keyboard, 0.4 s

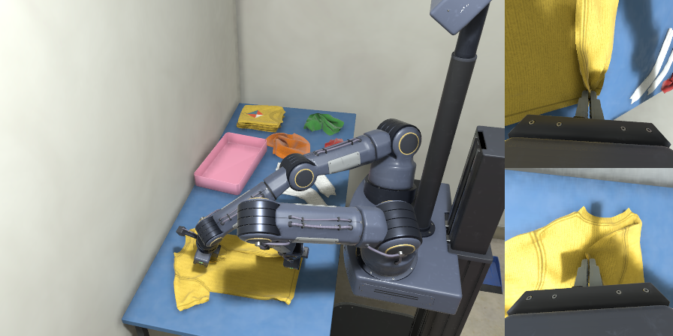R -200 1135 1009, -21 91 35, 26 -30 92, 2. L 113 1137 1016, 16 82 55, 22 -57 79, 3. Base. Camera 1159, -2 60 80, 100 3 0

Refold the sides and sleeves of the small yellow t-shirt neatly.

R> d1 r1 w1 x2 L> f1 w2 x3
